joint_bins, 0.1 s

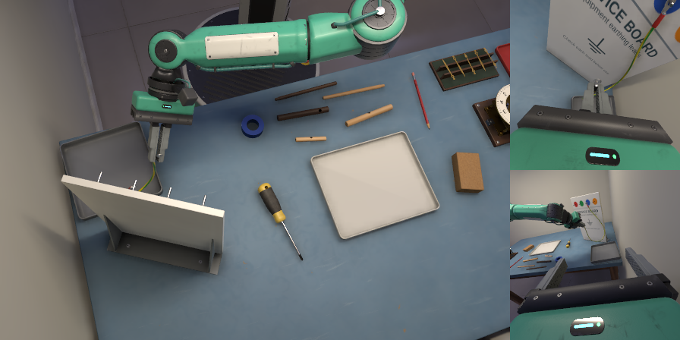R joints -15 23 43 125 -82 74 -47, 439 -403 304, 74 65 -18, 66 -75 -4, 110. L joints 75 12 -93 81 -156 75 118, 756 -5 208, 77 9 -63, 41 -83 39, 6. Torso joints 741. Camera 1024 225 1039, -34 -4 -94, -31 95 7

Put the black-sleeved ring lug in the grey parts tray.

128 128 128 128 128 128 128 255 128 120 122 122 129 126 148 0 129
